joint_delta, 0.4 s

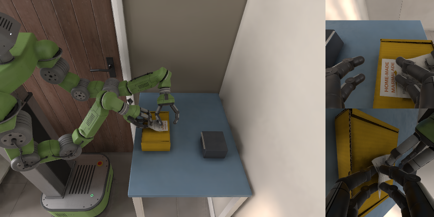R joints -28 -11 73 78 25 -117 52, 574 -7 111, 72 10 -69, 69 9 72, 1, tips 18 -11 148, 18 6 147, -18 7 147, -18 -8 146. L joints -1 39 43 33 94 -123 62, 675 -4 105, 11 -77 -63, -99 -8 -8, 56, tips 19 36 147, 18 -36 147, -18 -36 146, -18 38 146. Torso joints 521. Base. Camera 626 -654 852, 2 71 -70, 100 -1 2

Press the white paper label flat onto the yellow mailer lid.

R570536566394721388427518t501492499i500510500m500509500r500490501 L501489490512483507472501i500500500m500500500r500496502 T499
